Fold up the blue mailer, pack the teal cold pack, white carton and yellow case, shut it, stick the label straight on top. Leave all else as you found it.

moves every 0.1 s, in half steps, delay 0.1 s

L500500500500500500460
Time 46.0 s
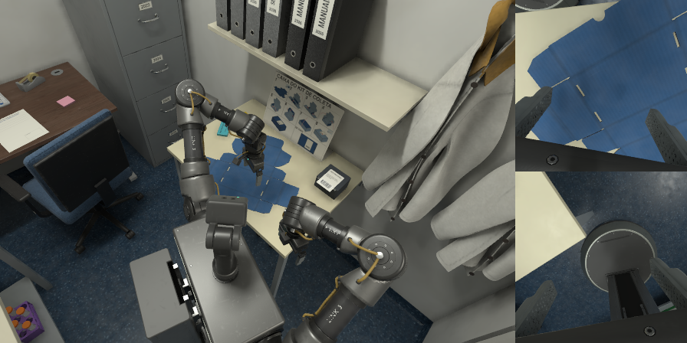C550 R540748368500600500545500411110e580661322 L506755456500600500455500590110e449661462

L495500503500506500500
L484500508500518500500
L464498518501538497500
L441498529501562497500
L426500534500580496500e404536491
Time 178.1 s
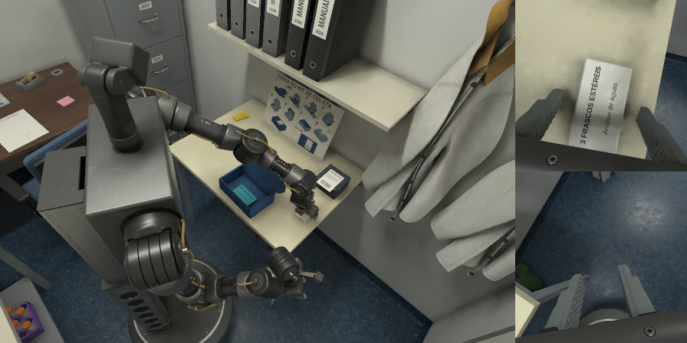C550 R551754334542591498497500400040e465744329 L568783428528592529572500430087e502688432

hold
hold
hold
L500500500502500499460
L500500500502500499460
L500500500500500500460
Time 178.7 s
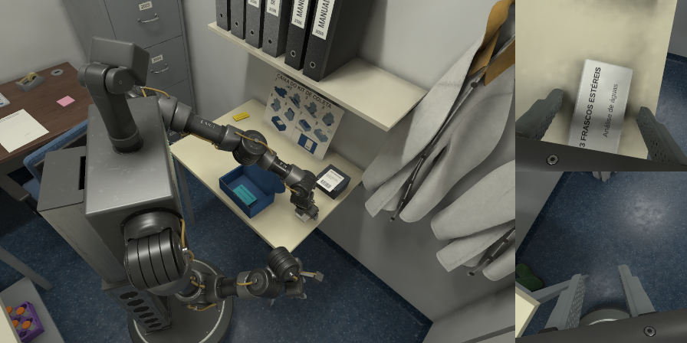C550 R550754334542591498497500400040e465744329 L569783429528591529572500430085e501689432

L500498500500500500460
L500498500500500500460
L500500500500500500490
L500492500500498500490
L499478498500498500490
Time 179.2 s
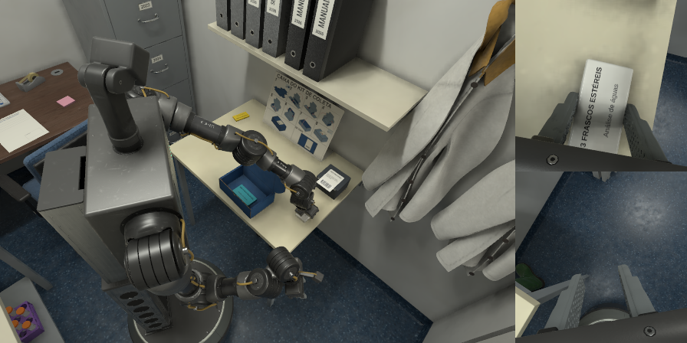C550 R551754334542591498497500400040e465744329 L569783429528591529572500430053e501689432

L499450498
L498422501
L501398502
L500390500
L499402498
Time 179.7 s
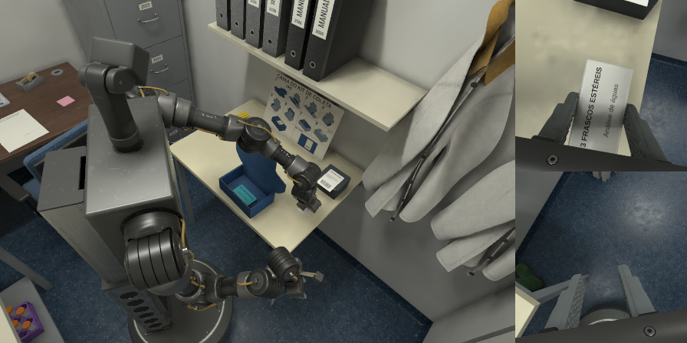C550 R551754334542591499497500400040e465744329 L569769428529591529572500431053e505679441

L498432501
L498462501
hold
L500496500
hold
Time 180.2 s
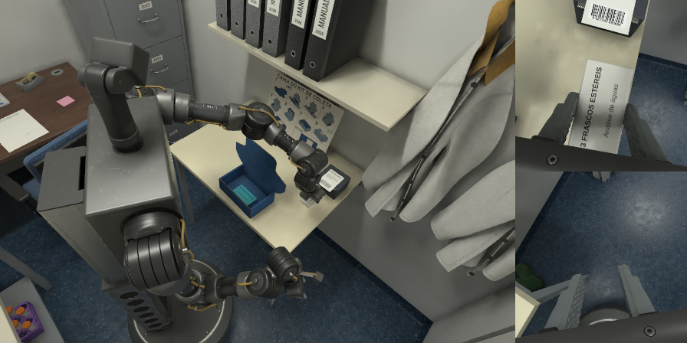C550 R551754334542591498497500400040e465744329 L568754428528591529572500431053e507670446

hold
L500498500
L499498498
L493498486500508500500
L483500466500518500500
L468500435502532499500e500496504
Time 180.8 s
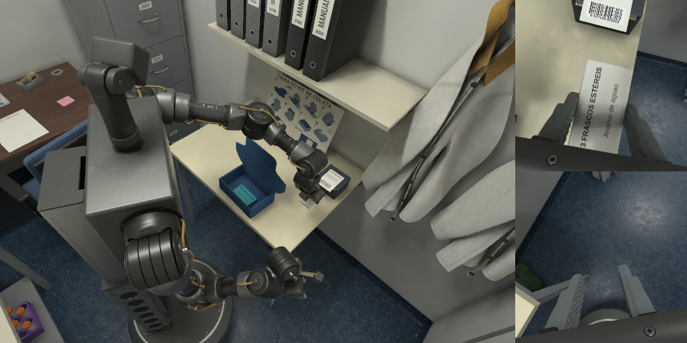C550 R551754334542591498497500400040e465744329 L567754425530591528568500427053e507670447

L451502408500546500500e503486501
L433502404500554500500e504478507
L417504418500558500500
L399502449500558500500e499478538
L384504481499558503500e495474558
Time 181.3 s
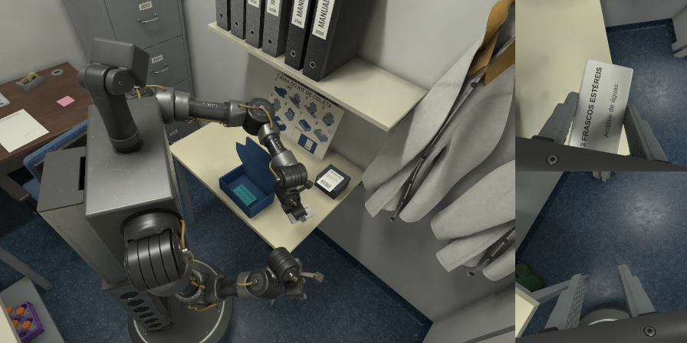C550 R551754334542591499497500400040e465744329 L552754406540591514534500406053e507667448

L373504509499558503500
L377504527499558503500
L390504554499558503500e459514625
L409504578501556502500e438520651
L421504599500556500500e410518671
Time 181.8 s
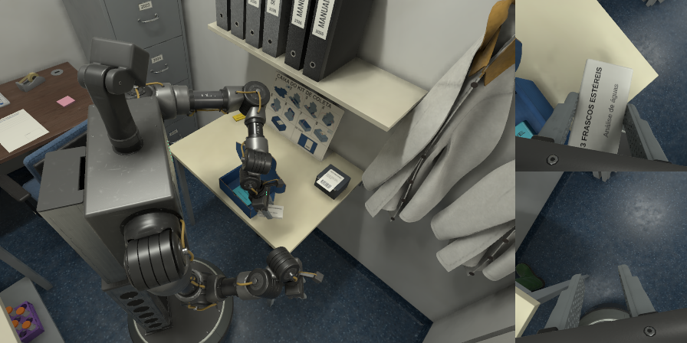C550 R551754334542591499497500400040e465744329 L523755412540591493484500401053e503665468

L429504606500556500500
L434504601498552501500
L438502595498548501500
L442502586500544500500
L449502578500542500500
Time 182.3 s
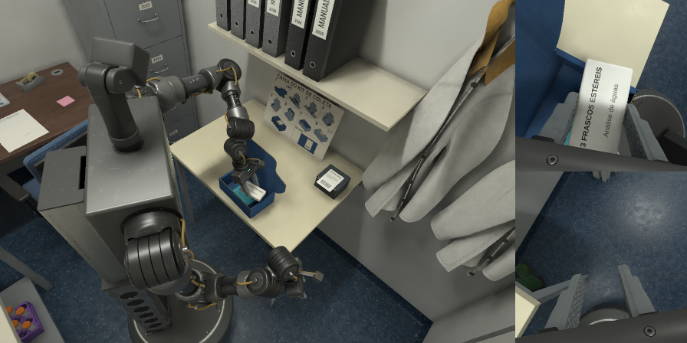C550 R550754335542591498497500400040e465744329 L506755436533591476442500419053e476668508

L460502560500532500500e415486558
L476502541500520500500
L489500519500510500500
hold
hold
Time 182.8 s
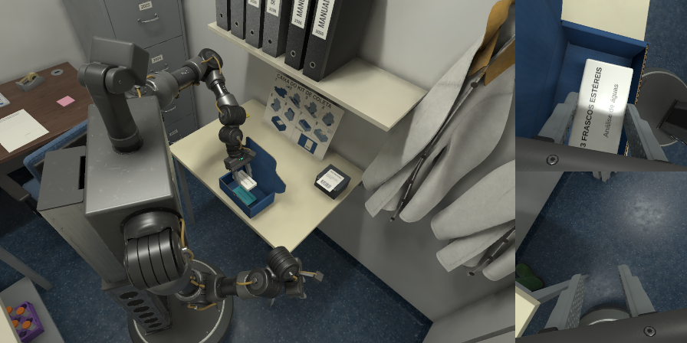C550 R550754334542591498497500400040e465744329 L498756448528591470426500432053e457666521

hold
hold
L500516500
L500532500500502500500
L499552498
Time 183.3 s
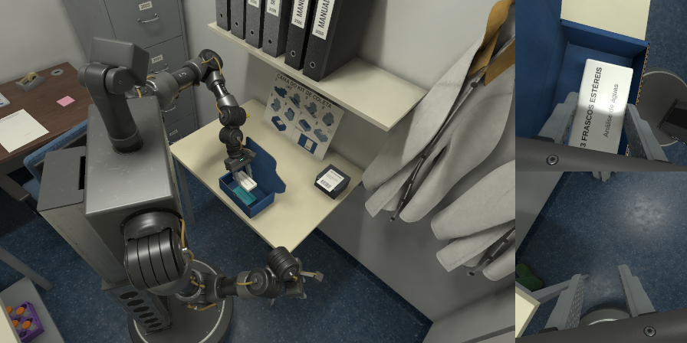C550 R550754334542591498497500400040e465744329 L498759447527591470426500433053e457668521

L501564497
L501566497
L502558499
L500548500
L500542500
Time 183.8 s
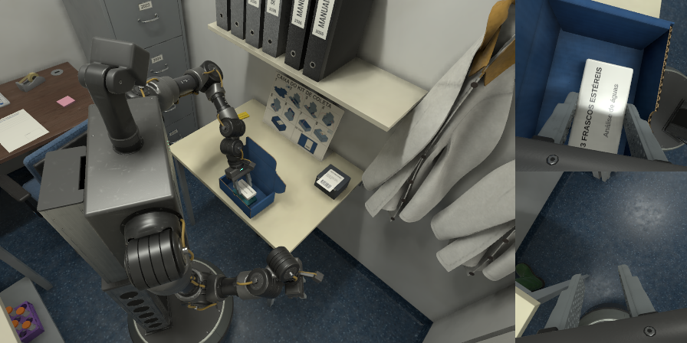C550 R550754334542591498497500400040e465744329 L499773447527591470426500433053e456677519

L500532500
L500520500
hold
hold
hold
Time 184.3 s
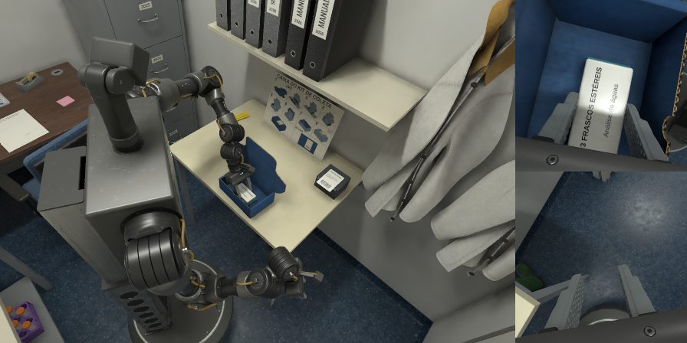C550 R550754334542591498497500400040e465744329 L499779447527591470426500433053e456682517

hold
L500500500500500500513
hold
hold
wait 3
L499490498e507488501
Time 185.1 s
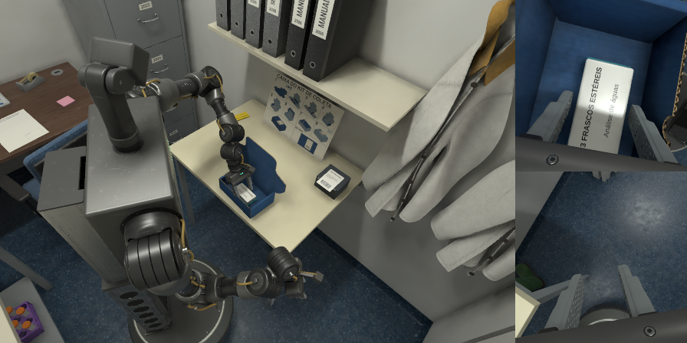C550 R550754334542591498497500400040e465744329 L499779447527591470426500433066e456682517

L499472498
L499442498
L500408500
L500402500501502502500
L499422498
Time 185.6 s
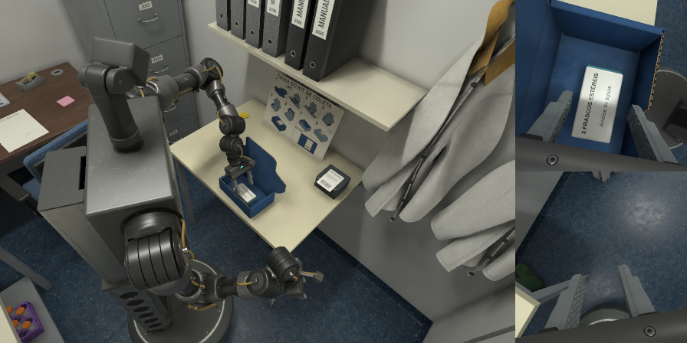C550 R550754334542591498497500400040e465744329 L499763447528591470426500433066e457671520

L499456498
L500480500500500500500
hold
hold
hold
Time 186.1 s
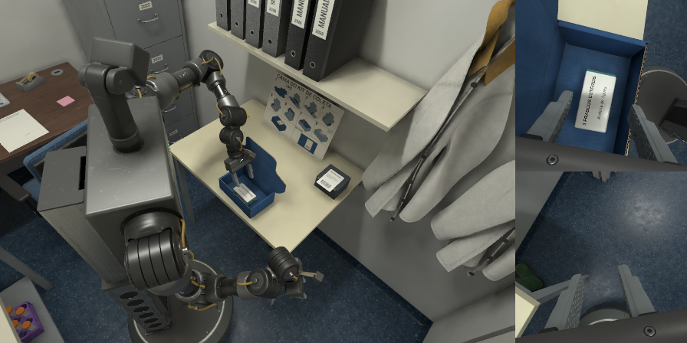C550 R550754334542591498497500400040e465744329 L498757447527591470425500433066e457667521

hold
hold
L489500510500496500511
L473500522500490500500
L446498544500482500500
L422498563500474500500e395492540
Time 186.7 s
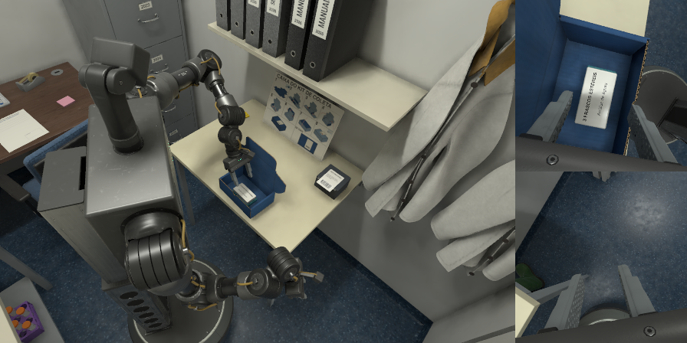C550 R551754334542591499497500400040e465744329 L495757450528591471428500430076e450667524

L404498576500470500500e363488543
L399496581500468500500e344484536
L398496583500468500500e329480524
L402498582500468500500e331472510
L419498589500468500500
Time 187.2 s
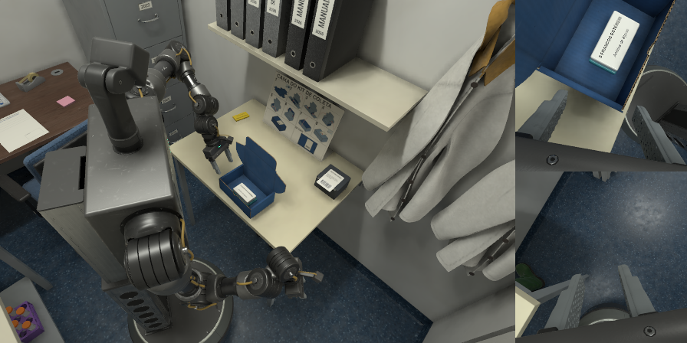C550 R550754334542591498497500400040e465744329 L473756467534591478447500415077e419664531

L439498599500468500500
L469498613500466500500
L493500622500468500500
L514500624500468500500
L530500621502468499500
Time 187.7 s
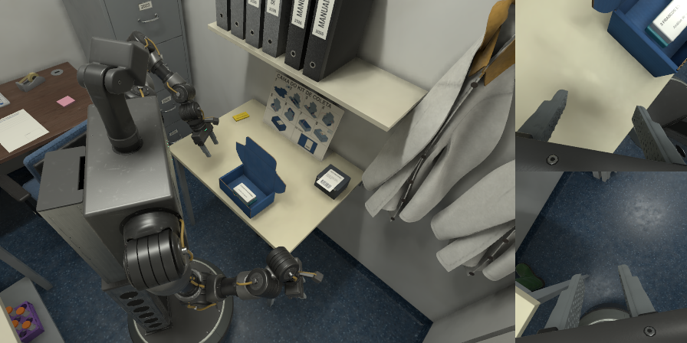C550 R550754334542591499497500400040e465744329 L461756497539591490476500403077e387655528

L555500607503468501500
L574500597501466502500
L583502591500468500500
L576504592500468500500
L552508593502470499500
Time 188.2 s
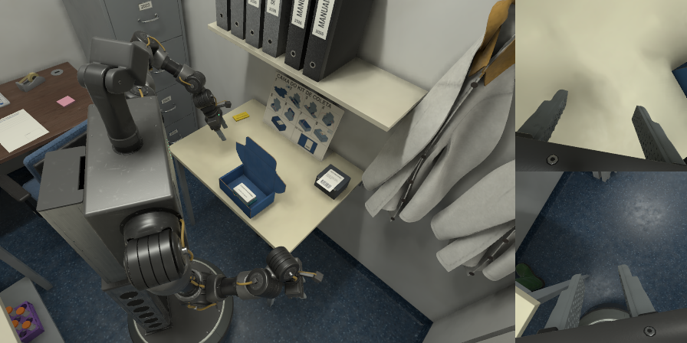C550 R551754334542591498497500400040e465744329 L476756524541591501505499400077e398657531

L530512597502472499500
L510518598503474501500e531502505
L505520600501476502500
L505518600502476499500
L503520601500474500500
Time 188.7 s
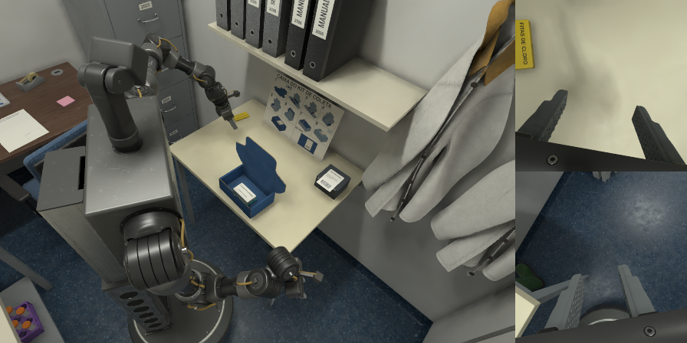C550 R550754334542591498497500400040e465744329 L482759546539592510526500403077e406658532

L503520601502474499500
L501520598502476499500
L500518596503476501500
L501516589501478502500
L503512565500484500500
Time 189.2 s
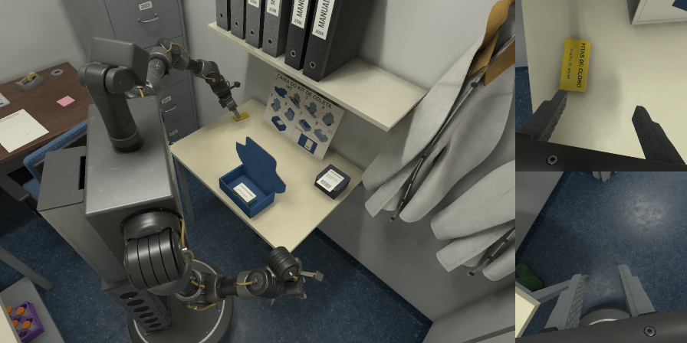C550 R550754334542591498497500400040e465744329 L483765574535592519548500412077e419664531

L502508541502488499500
L501504520
hold
hold
hold
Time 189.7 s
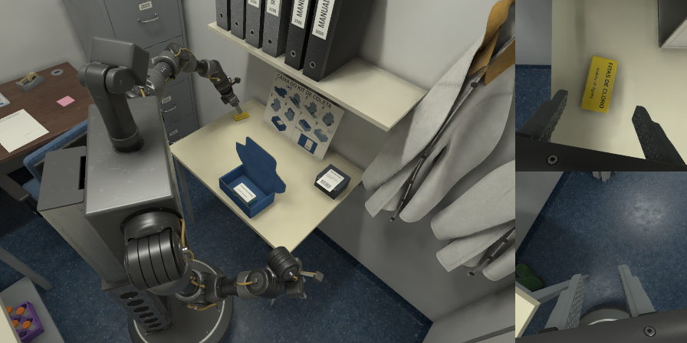C550 R550754334542591498497500400040e465744329 L483767582534591522554500416077e422666531

hold
L504512503
L508524507
L517544512
L522558514
